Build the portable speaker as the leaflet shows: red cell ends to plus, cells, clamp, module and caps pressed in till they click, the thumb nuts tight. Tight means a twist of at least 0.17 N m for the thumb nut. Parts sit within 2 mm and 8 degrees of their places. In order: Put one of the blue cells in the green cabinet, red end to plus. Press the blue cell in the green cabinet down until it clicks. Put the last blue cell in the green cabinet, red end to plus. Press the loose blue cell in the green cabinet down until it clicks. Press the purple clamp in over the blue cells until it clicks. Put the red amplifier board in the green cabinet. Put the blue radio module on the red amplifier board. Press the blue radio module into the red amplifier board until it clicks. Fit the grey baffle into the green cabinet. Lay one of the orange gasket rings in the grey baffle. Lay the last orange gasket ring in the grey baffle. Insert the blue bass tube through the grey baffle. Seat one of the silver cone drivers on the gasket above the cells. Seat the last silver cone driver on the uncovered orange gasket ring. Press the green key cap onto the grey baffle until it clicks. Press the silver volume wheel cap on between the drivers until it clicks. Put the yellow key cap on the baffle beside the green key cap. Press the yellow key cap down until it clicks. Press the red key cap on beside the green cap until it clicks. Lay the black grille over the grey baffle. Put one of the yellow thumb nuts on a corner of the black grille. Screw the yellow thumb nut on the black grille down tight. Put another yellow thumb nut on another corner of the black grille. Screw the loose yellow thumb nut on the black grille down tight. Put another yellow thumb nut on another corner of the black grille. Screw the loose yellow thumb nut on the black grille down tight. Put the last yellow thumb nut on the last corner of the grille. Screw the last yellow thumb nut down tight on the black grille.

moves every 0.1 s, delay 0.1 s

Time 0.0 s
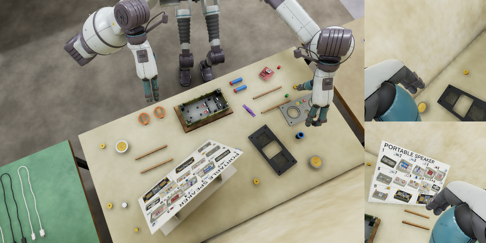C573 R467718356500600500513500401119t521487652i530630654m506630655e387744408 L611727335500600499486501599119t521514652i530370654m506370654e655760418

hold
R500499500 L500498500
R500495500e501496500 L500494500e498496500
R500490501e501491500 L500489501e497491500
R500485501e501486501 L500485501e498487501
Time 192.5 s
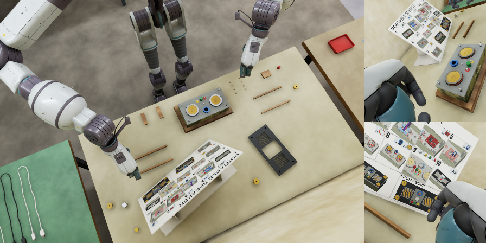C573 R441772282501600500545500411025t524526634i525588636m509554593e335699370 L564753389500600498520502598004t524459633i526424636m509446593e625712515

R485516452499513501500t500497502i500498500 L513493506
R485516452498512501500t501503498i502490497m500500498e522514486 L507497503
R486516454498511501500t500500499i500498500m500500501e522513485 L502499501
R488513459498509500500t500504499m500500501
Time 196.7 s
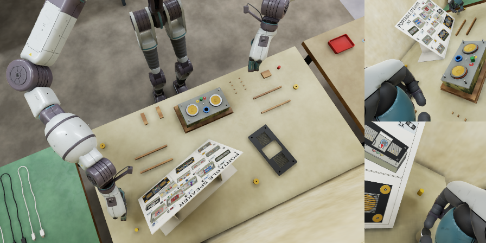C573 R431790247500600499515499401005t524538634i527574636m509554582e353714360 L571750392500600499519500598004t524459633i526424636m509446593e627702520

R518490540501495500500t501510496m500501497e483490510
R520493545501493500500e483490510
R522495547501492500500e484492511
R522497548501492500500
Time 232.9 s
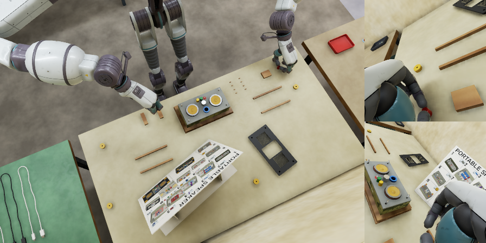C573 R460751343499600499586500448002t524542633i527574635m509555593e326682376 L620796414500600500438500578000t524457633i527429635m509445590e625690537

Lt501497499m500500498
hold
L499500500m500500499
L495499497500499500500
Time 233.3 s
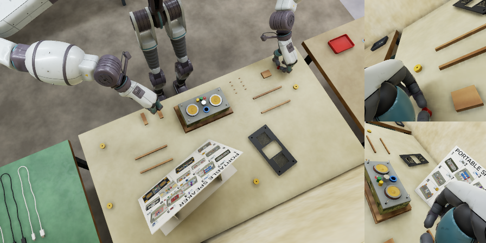C573 R460752343499600499586500448002t524542633i527574635m509555593e326682376 L620796414500600500438500578000t524457633i527429635m509445587e625690537

L488497494
L478493490t500496499i500504499
L470490486500499499500
L462489482t500495498i501505498m500500498
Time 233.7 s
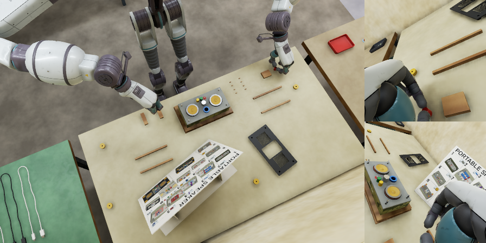C573 R460751343499600499586500448002t524542633i527574635m509555593e326682376 L611793410500600499436501577000t524457633i527429636m509445586e622699536

L457488480500499500500t501493497i501506497m500500497
L456486479500499500500e486546483
L456486479500498500500t501492497i501507497m500500497e485546478
L455486479
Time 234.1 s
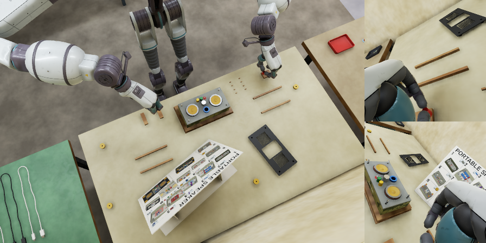C573 R460751343499600499586500448002t524542633i527574635m509555593e326682376 L595788402500600499435501576000t524457633i527429636m509445584e618714532

L455488480501498500500t501491496i502508496m500499497
L456486479t501490495i502509495
L456486479500499500500
L456487479500498500500e477540459
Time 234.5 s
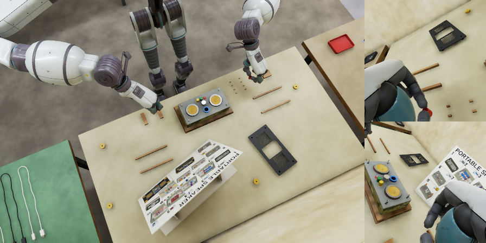C573 R460751343499600499586500448002t524542633i527574635m509555593e326682376 L574781391500600499433501574000t524456634i527429636m509444580e607739515

L455487479m500500498e475537455
L455486479500498500500e473535453
L456486479e471531452
L456487480501498500500e470528451
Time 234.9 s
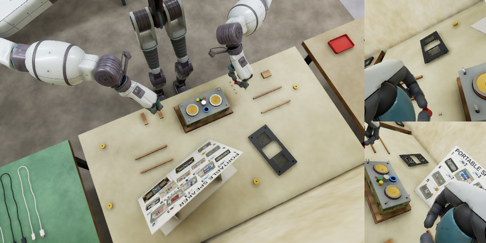C573 R460752343499600499586500448002t524542633i527574635m509555593e326682376 L557776383500600499431501572000t524456634i527429636m509444579e599751500

L456486479e468524449
L456487479500499500500e467521450
L457488480500498500500e467517453
L466491484e473511463
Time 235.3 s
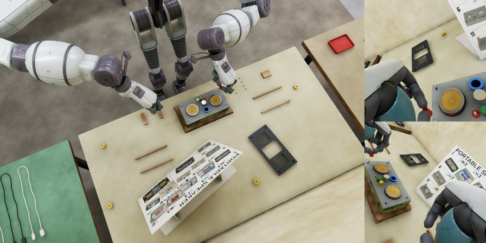C573 R460752343499600500586500448002t524542633i527574635m509555593e326682376 L536770373500600499429501570000t524456634i527429636m509444578e583764474

L476495488
L480499492e460521492
L482498492e438532502
L482505493500499501500e444526506
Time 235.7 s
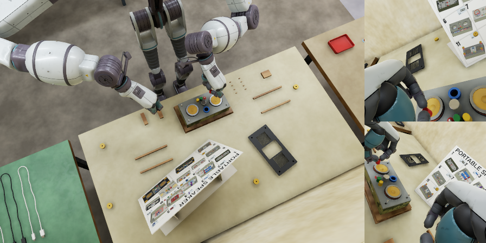C573 R460752343499600500586500448002t524542633i527574635m509555593e326682376 L528768368500600500429500570000t524456634i527429636m509444578e573768467

L486515494e470513508
L492521496
L498520499
L500512500
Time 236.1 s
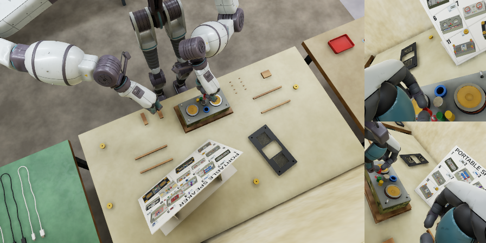C573 R460752343499600500586500448002t524542633i527574635m509555593e326682376 L523775366499600500428500569000t524456634i527429636m509444578e557776471

hold
hold
hold
L500500500500499500500
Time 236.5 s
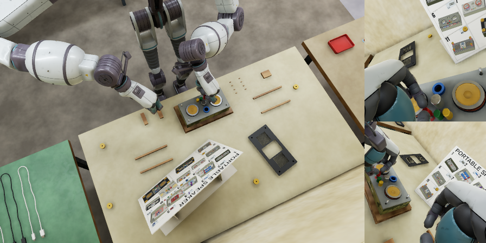C573 R460751343499600499586500448002t524542633i527574635m509555593e326682376 L523776366499600499428500569000t524456634i527429636m509444578e557776472

hold
hold
L500501500500500499500
hold
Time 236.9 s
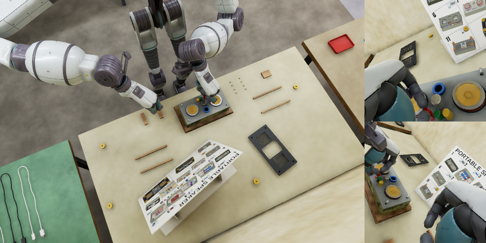C573 R460751343499600499586500448002t524542633i527574635m509555593e326682376 L523777366500600499427500569000t524456634i527429636m509444578e557776472

L500502499501500498500
L501502499502500498500
L500502500
L500502500501500499500
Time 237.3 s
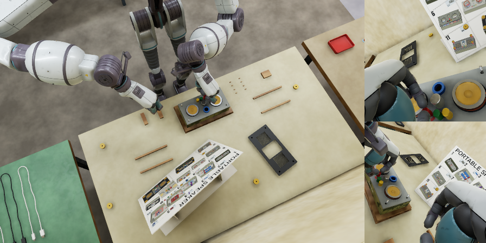C573 R460752343499600499586500448002t524542633i527574635m509555593e326682376 L523777366502600501427501569000t524456634i527429636m509444578e557776471

L500502500
L500502500
L500503500
L500504500
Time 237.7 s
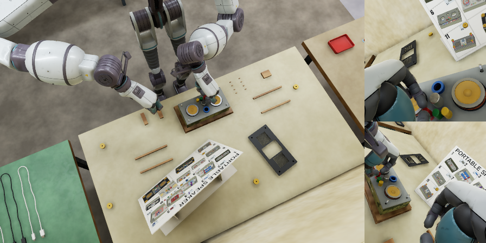C573 R460751343499600499586500448002t524542633i527574635m509555593e326682376 L523778366503600502427501569000t524456634i527429636m509444578e557776471

L500506500
L500507501
L500508501
L500508500t502491497
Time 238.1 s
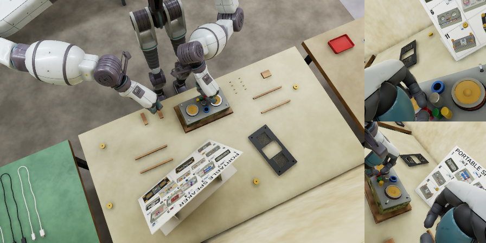C573 R460752343499600499586500448002t524542633i527574635m509555593e326682376 L523779366503600501427501569000t524456633i527428636m509444578e557776471

L500500500
hold
hold
hold
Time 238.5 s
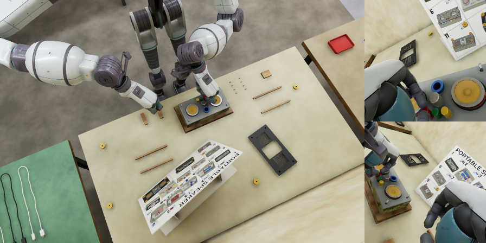C573 R460752343499600500586500448002t524542633i527574635m509555593e326682376 L523779366503600502427501569000t524456634i527429636m509444578e556776471

hold
R500501500
L500500500
L500498500
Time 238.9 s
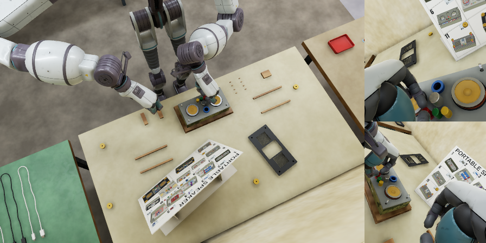C573 R460752343499600499586500448002t524542633i527574635m509555593e326682376 L523779366503600502427501569000t524456634i527429636m509444578e557776471

L500496500
hold
L500499501
hold
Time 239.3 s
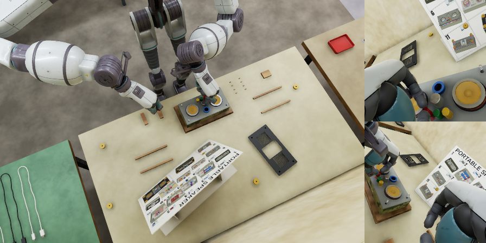C573 R460752343499600499586500448002t524542633i527574635m509555593e326682376 L523777366503600502427501569000t524456634i527429636m509444578e556776470

L500500500
hold
L500500500499500500500
L500500500498500501500
L501501501498500501500
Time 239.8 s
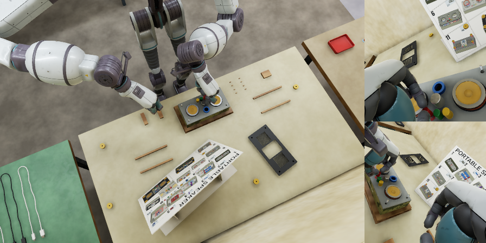C573 R460752343499600499586500448002t524542633i527574635m509555593e326682376 L523777366503600501427501569000t524456634i527429636m509444578e557776471

L501501501498500501500
L500501501498500501500
L500501500498500501500
L501501500498500501500
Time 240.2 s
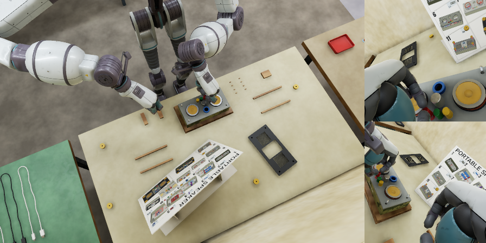C573 R460752343499600499586500448002t524542633i527574635m509555593e326682376 L523778366501600498427502569000t524456634i527429636m509444578e557776473

L501500500498500501500
L500500501498500501500
L500501501
L500503500
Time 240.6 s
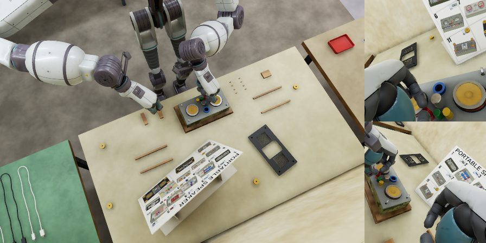C573 R460752343499600499586500448002t524542633i527574635m509555593e326682376 L523778366500600495427503569000t524456634i527429636m509444578e557776476

L500504500
L500504500
L500504500
L500504500
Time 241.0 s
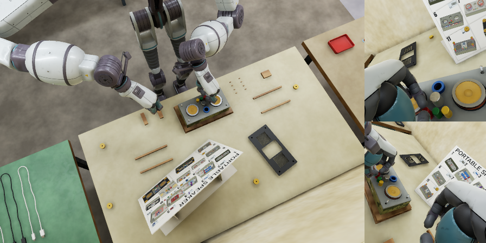C573 R460752343499600499586500448002t524542633i527574635m509555593e326682376 L523779366500600495427503569000t524456634i527429636m509444578e557777477

L500504500
L500503500
L501504500
L501505500
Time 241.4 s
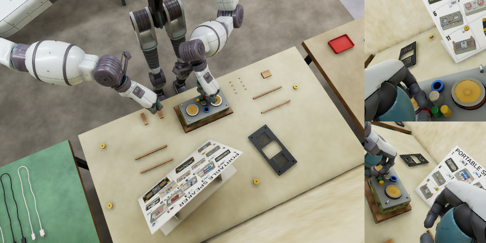C573 R460752343499600499586500448002t524542633i527574635m509555593e326682376 L523780366500600495427503569000t524456634i527429636m509444578e557777477

L500505500
L500505500500500500500
L500506500
L501507500
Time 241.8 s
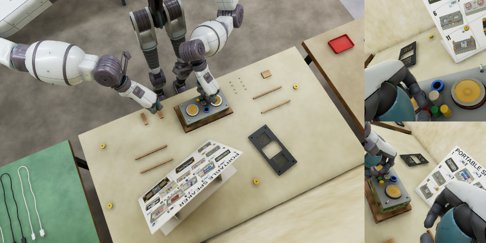C573 R460752343499600499586500448002t524542633i527574635m509555593e326682376 L523780366500600494427504569000t524457633i527429635m509444578e557777478

hold
L500500499500500500500
hold
Lt503490495i501509496
hold
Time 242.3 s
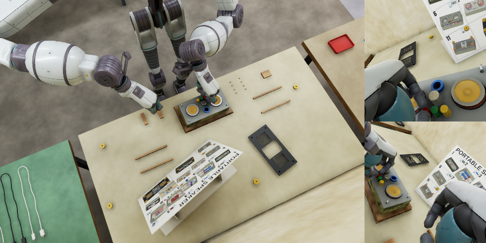C573 R460752343499600500586500448002t524542633i527574635m509555593e326682376 L523780366499600494427504569000t524457634i527430636m509444578e557777478

hold
R500501500
Lt501494498i501505498
Lt500499500i500501500
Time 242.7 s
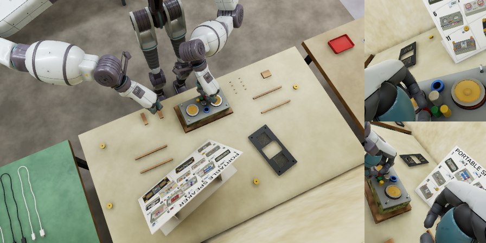C573 R460752343499600499586500448002t524542633i527574635m509555593e326682376 L523780366500600494427504569000t525457634i527430636m509444578e557777478

Lt500501500i500499500
hold
Lt500502500i500498500
L500500500i500498500
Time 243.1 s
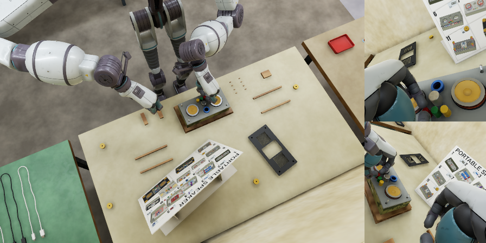C573 R460752343499600499586500448002t524542633i527574635m509555593e326682376 L523780366500600494427504569001t525458634i527429636m509444578e557777477

Lt500504500i500496500
L500500500
Lt500501500i499497500m500501506
Lt500499500m500500507
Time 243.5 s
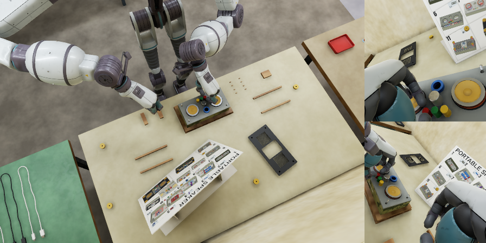C573 R460752343499600499586500448002t524542633i527574635m509555593e326682376 L523780366500600494427504569006t524461634i527425636m509444579e557777477

Lt500498500m500500507
Lm500500507
Lm500500506
L500499500m500501505
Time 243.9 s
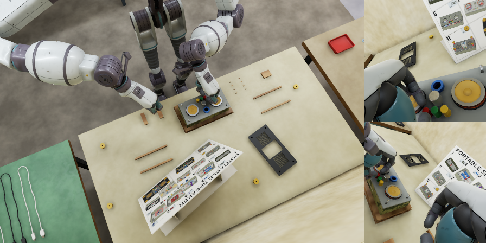C573 R460752343499600499586500448002t524542633i527574635m509555593e326682376 L523780366500600494427504569005t525460634i526424636m509445589e557777478

Lm500500502
L500500500m500500502
hold
L500498500
L500492500
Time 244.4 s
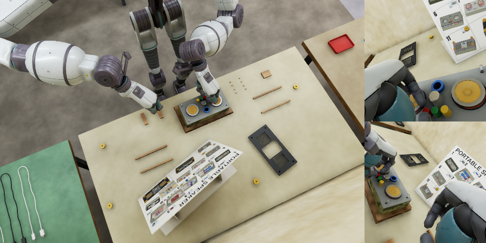C573 R460752343499600499586500448002t524542633i527574635m509555593e326682376 L523780366500600494427504569005t525459634i526424636m509445593e557777477

L500486500
L500482500
L500484500
hold
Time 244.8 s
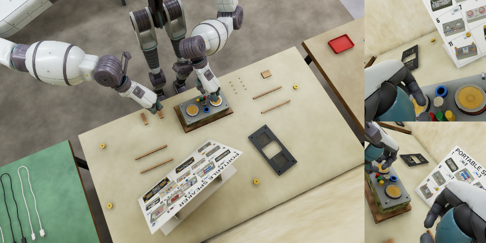C573 R460752343499600499586500448002t524542633i527574635m509555593e326682376 L523774366499600494427504569005t525459634i526424636m509445593e557776475

L500499500
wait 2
Lt500501501i500499502
Lt500507507i499489511m499500509
Lt500522518i499470519m498485539
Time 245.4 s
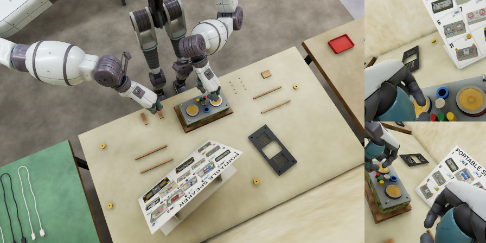C573 R460752343499600499586500448002t524542633i527574635m509555593e326682376 L523773366500600494427504569006t524460634i526423638m509445593e556776473

Lt498540518i501458515m497459555
Lt501544510i504465506m498435546
Lt499529501i505482499m499445521
Lt498513498i503491498m500467505
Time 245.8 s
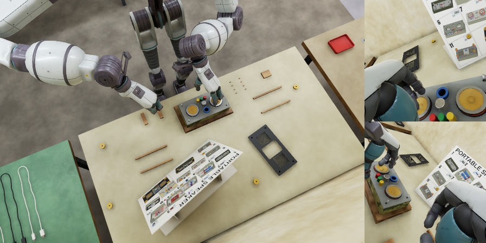C573 R460752343499600499586500448002t524542633i527574635m509555593e326682376 L523773366500600494427504569085t524499654i527380656m506406650e556776473

Lt497506498m500484500
hold
Li500499500
hold
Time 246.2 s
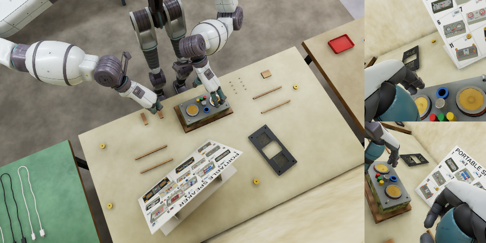C573 R460752343499600499586500448002t524542633i527574635m509555593e326682376 L523773366500600494427504569119t522514652i530371654m506370655e556776473

L505499496500502500500
L514498489500506500500e517493497
L524497481500511500500e528488495
L532496475501515500500e534485496
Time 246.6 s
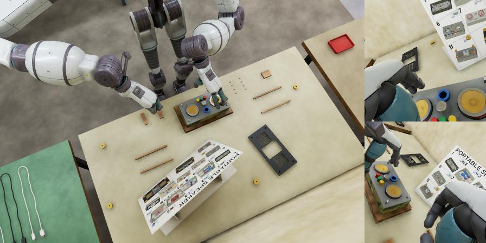C573 R460752343500600499586500448002t524542633i527574635m509555593e326682376 L527772363500600494432504573119t521514651i530371654m505370654e563774472

L535496472501518500500e537482497
L534495472500519501500e537480498
L533496474499519501500e536480499
L532495475499518500500
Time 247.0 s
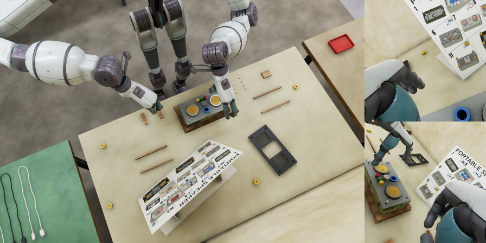C573 R460752343499600499586500448002t524542633i527574635m509555593e326682376 L540770353499600496450503587119t521514651i530371654m506370654e575768470

L531495476500518500500
L530495475499519501500
L530496476499519501500
L529497477500519501500
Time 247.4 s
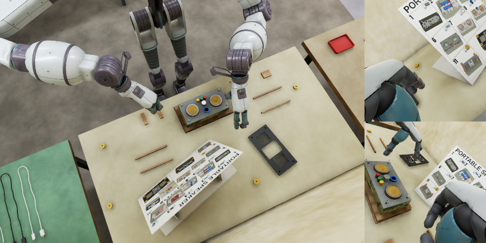C573 R460752343499600499586500448002t524542633i527574635m509555593e326682376 L553768343499600497476502597119t521514651i530371654m506370654e588759468

L528496477500519500500
L528496477499519500500
L528496477499519501500
L529496477500519501500
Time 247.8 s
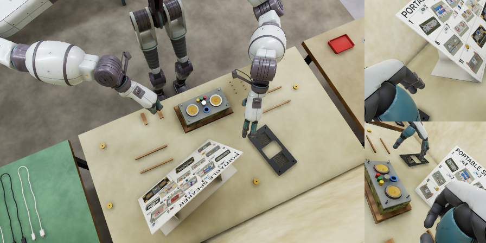C573 R460752343499600499586500448002t524542633i527574635m509555593e326682376 L565767333499600498505502600119t521514651i530371654m506370654e598750464

L528496477500519500500
L528497477499518500500
L529496477499518500500
L529496476500519500500
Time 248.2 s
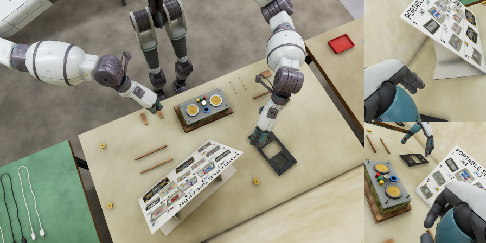C573 R460752343499600499586500448002t524542633i527574635m509555593e326682376 L578765324498600499532502595119t521514651i530371654m506370654e603741456

L529497475500519500500
L530500475500518500500
L529509477500518499500
L525519479499519499500
